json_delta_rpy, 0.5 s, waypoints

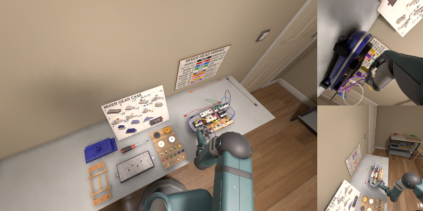R 325 507 126, 87 48 -11, -47 88 6, 0, tips 17 41 107, 19 51 108, 6 45 63. Base. Head 82 58. Camera -52 239 931, 7 52 -85, 99 -14 0

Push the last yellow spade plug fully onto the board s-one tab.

{"arm": {"position": {"x": 0.0, "y": -0.4, "z": -13.3}, "rotation": {"roll": -0.3, "pitch": 0.0, "yaw": 0.0}, "thumb": {"thumb_x": 5.1, "thumb_y": 26.6, "thumb_z": -23.1}, "index": {"index_x": 6.0, "index_y": -24.1, "index_z": -22.0}, "middle": {"middle_x": 0.0, "middle_y": 0.7, "middle_z": -0.8}}}
